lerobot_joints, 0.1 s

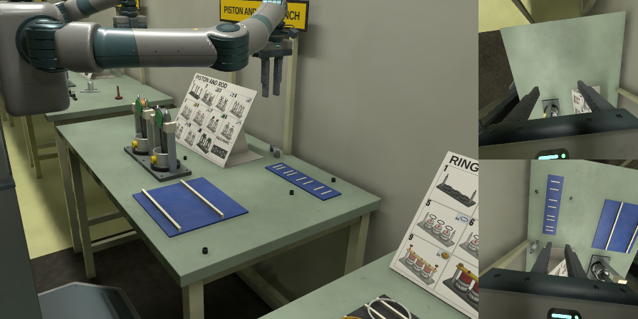R joints 89 38 -75 76 86 -104 -52, 714 -299 288, 0 0 -100, -100 0 0, 34. L joints 94 65 -75 117 100 -106 144, 501 379 329, 0 0 -100, 100 3 0, 100. Torso joints 802. Base. Camera -128 -1360 604, 52 77 -38, 83 -56 1
{"right_j1.pos": 89.3, "right_j2.pos": 37.5, "right_j3.pos": -75.1, "right_j4.pos": 76.3, "right_j5.pos": 85.6, "right_j6.pos": -103.5, "right_j7.pos": -52.0, "right_grip.pos": 26, "left_j1.pos": 94.0, "left_j2.pos": 65.5, "left_j3.pos": -74.6, "left_j4.pos": 116.7, "left_j5.pos": 100.3, "left_j6.pos": -106.0, "left_j7.pos": 144.5, "left_grip.pos": 78, "t1.pos": 802.2, "forward.pos": 0.0, "left.pos": 0.0, "turn_left.pos": 0.0}

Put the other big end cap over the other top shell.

{"right_j1.pos": 88.7, "right_j2.pos": 38.0, "right_j3.pos": -75.0, "right_j4.pos": 76.8, "right_j5.pos": 85.5, "right_j6.pos": -102.8, "right_j7.pos": -51.7, "right_grip.pos": 26, "left_j1.pos": 94.0, "left_j2.pos": 65.5, "left_j3.pos": -74.6, "left_j4.pos": 116.6, "left_j5.pos": 100.3, "left_j6.pos": -106.0, "left_j7.pos": 144.5, "left_grip.pos": 78, "t1.pos": 802.2, "forward.pos": 0.0, "left.pos": -0.1, "turn_left.pos": 0.0}
